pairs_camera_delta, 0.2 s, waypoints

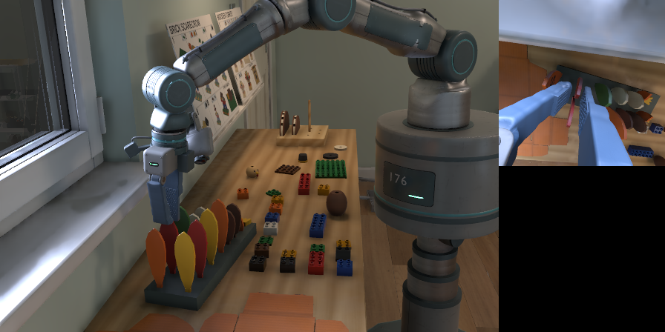R -154 95 1063, -4 94 34, 33 -31 89, 19. Base. Camera 569, -4 -95 -31

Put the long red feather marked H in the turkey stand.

position x=-2 y=+25 z=+6 rotation rx=-0.4 ry=+0.0 rz=-0.1 | base forward=+1 left=+0 turn_left=+0.0
